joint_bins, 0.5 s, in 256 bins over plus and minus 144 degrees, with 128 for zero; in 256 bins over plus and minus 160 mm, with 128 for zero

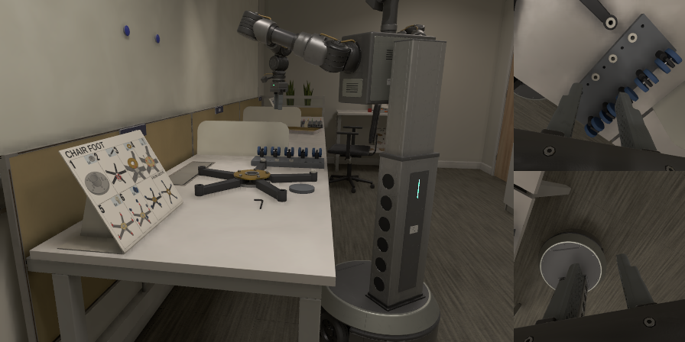R joints 121 40 -117 123 -73 16 -16, 450 -280 334, 1 0 -100, 10 -100 0, 38. L joints 118 40 -118 121 -71 13 70, 456 283 311, 0 0 -100, 99 -14 0, 38. Torso joints 793. Base. Camera -1134 1202 429, 87 -44 -24, -45 -89 0

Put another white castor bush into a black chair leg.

128 128 128 128 128 128 128 89 114 126 124 114 136 119 124 87 129 128 128 128
